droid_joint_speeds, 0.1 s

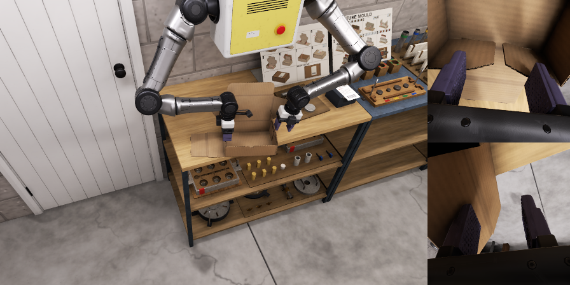R joints -43 40 -82 118 -43 -66 108, -194 -104 112, 5 19 -98, -25 -95 -20, 50. L joints -18 41 -97 122 -23 -84 -9, -119 138 83, -1 0 -100, -96 29 1, 70. Torso joints 757. Base. Camera -1050 548 1153, 62 -23 -75, -34 -94 1

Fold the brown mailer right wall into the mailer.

[0.02, -0.56, 0.16, -0.23, 0.24, -0.66, -0.36, 0.53, 0.00, 0.00, 0.00, 0.00, 0.00, 0.00, 0.00, 0.24, 0.000, 0.000, 0.000, 0.00]
